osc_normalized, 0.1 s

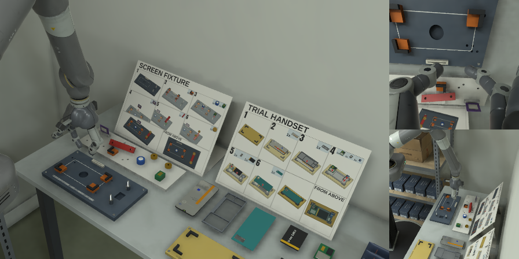R 571 15 87, 2 0 -100, 27 96 0, 37, tips 0 -31 176, 30 117 163, 0 29 178, -30 120 161. Base. Camera -378 -623 964, 79 21 -58, 31 -95 8

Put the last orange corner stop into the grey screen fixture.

[0.088, -0.067, -0.011, 0.000, 0.000, 0.000, 0.50, 0.000, 0.000, 0.000, 0.000, 0.000, 0.000, 0.000, 0.000, 0.000, 0.000, 0.000, 0.000, 0.000, 0.000, 0.000]
